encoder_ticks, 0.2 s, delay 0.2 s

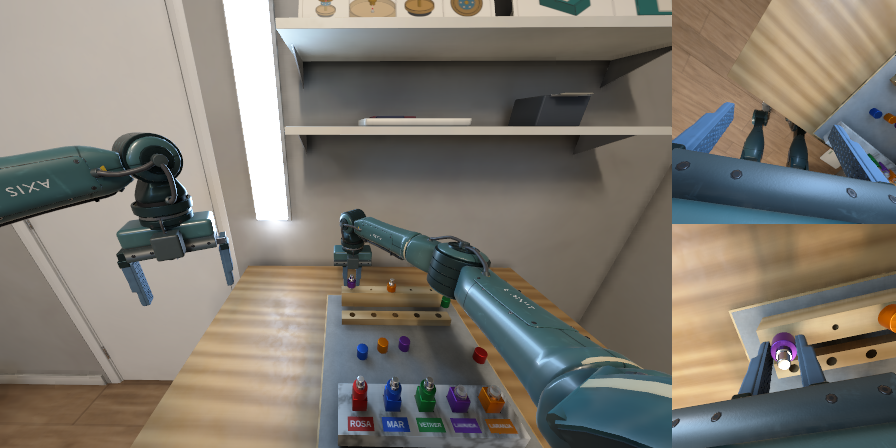R joints 80 30 -79 43 -101 88 -143, 624 -321 98, 0 -1 -100, -42 -91 1, 27. L joints 110 19 -92 79 -72 98 -119, 492 62 305, 0 0 -100, 0 -100 0, 110. Torso joints 438. Base. Camera 114 -38 551, 84 -37 -40, -41 -91 0
2962,2384,1153,2533,900,3051,423,27,3298,2266,1005,2949,1225,3165,695,110,438,0,0,2048

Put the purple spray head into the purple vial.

3004,2477,1166,2706,920,3128,501,21,3299,2265,1005,2950,1225,3165,696,110,438,0,0,2048
